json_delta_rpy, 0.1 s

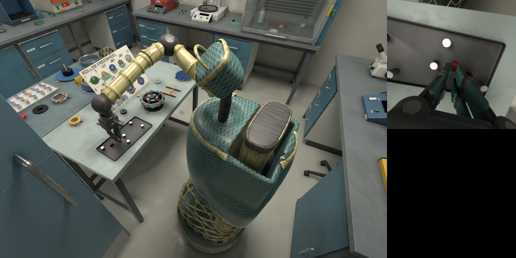R 558 235 50, 0 1 -100, 2 100 1, 11. Base. Camera -163 536 837, 38 -56 -74, -82 -57 2

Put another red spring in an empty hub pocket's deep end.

{"arm": {"position": {"x": 1.2, "y": -8.6, "z": 12.6}, "rotation": {"roll": 0.0, "pitch": 0.0, "yaw": 2.2}, "grip": 0.07}}
